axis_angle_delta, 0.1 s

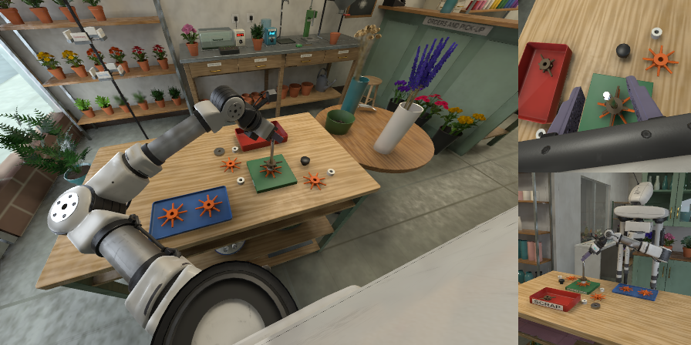R 683 -248 204, 22 -67 -71, -95 -31 0, 55. Base. Camera 243 -28 560, 62 -24 -75, -36 -93 0

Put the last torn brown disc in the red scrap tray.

position: 0.0 0.0 -4.7; rotation: -0.92 0.39 -0.11 0.1
